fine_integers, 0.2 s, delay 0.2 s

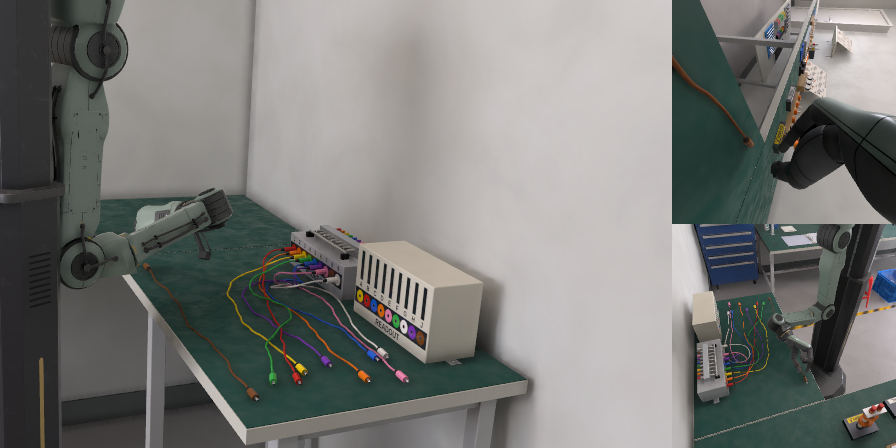R 412 169 79, 57 63 -54, -73 69 4, 7, tips 20 37 148, 21 75 150, 8 52 90, -13 48 80. Base. Camera -918 -1265 663, 80 54 -26, 58 -81 8
41164,16890,7887,-8408,20136,5111,742,1964,3733,14821,2072,7528,15037,772,5242,8982,-1349,4833,7987,0,0,0

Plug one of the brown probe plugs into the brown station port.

40201,18190,4554,-9186,19826,5640,756,1896,3785,14822,2053,7491,15029,771,5260,8949,-1349,4832,7997,-6,0,1
